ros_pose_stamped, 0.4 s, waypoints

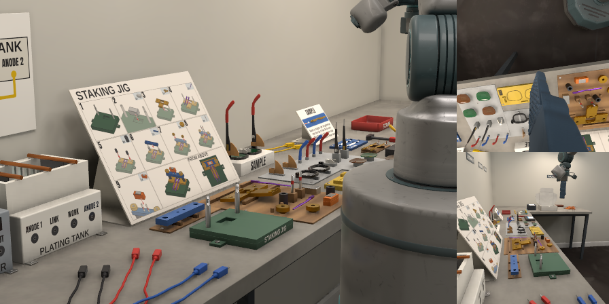R 459 -406 261, 0 0 -100, 0 100 0, 90. Base. Camera -689 866 454, 81 -55 -21, -56 -83 -1
pose: {position: {x: 0.4591, y: -0.4065, z: 0.2614}, orientation: {x: 0.000, y: -1.000, z: -0.001, w: 0.001}}
gripper: {position: 0.0900}
base: {forward: 0.0000, left: 0.0000, turn_left: 0.000}

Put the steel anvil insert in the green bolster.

pose: {position: {x: 0.4593, y: -0.4063, z: 0.1665}, orientation: {x: 0.000, y: -1.000, z: -0.001, w: 0.000}}
base: {forward: 0.0002, left: 0.0000, turn_left: 0.000}
